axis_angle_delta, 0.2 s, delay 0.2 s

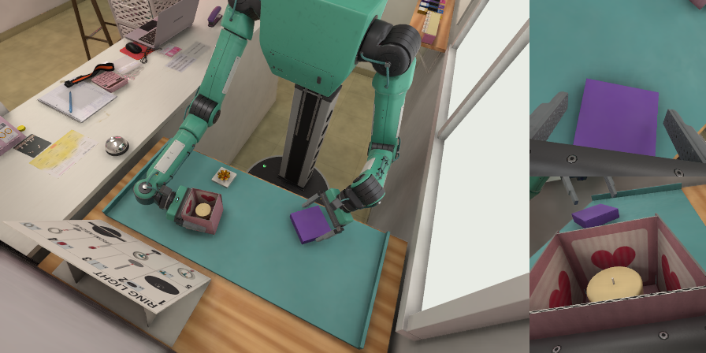R 621 -44 51, -31 91 -28, 95 33 1, 101. L 468 266 80, 40 -46 -79, -64 -76 12, 110. Base. Camera 924 301 900, -52 -26 -82, -52 85 6

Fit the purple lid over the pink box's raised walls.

right position: 0.0 0.0 0.0; gripper: 10.0
left position: 0.0 -0.2 -0.6; rotation: 0.95 0.28 -0.17 0.1
base: 0.0 0.0 0.0
